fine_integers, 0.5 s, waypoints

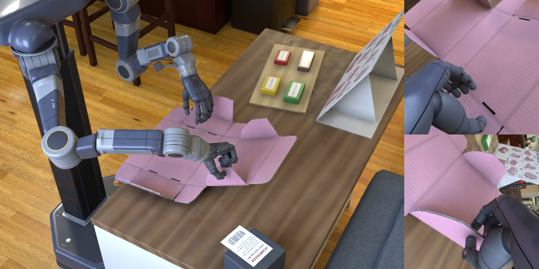R 657 -156 110, 50 1 -87, -2 100 0, 0, tips 18 38 106, 19 51 107, 7 45 63, -10 43 56, -22 41 51. L 404 81 50, -2 -18 -98, -91 40 -5, 46, tips 15 -17 124, 21 -78 125, 4 -79 125, -13 -80 122, -28 -82 109. Base. Camera 1186 -1169 1320, -38 63 -68, 88 48 -4
65746,-15557,11020,-299,26185,92,0,1806,3774,10607,1944,5061,10748,667,4498,6252,-1000,4296,5581,-2190,4136,5053,40423,8106,4957,16436,-25341,2090,4611,1515,-1749,12413,2100,-7772,12538,408,-7949,12528,-1269,-8003,12188,-2771,-8171,10948,0,0,0

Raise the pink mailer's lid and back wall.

65745,-15564,10996,-299,26173,86,16,1943,5110,9743,2211,3769,9797,663,4497,6264,-1012,4318,5570,-2151,4138,5045,39343,10774,955,15552,-25358,1551,5015,1521,-1406,12416,2098,-7935,12534,406,-7921,12545,-1271,-8047,12182,-2766,-8158,10950,7,-6,0
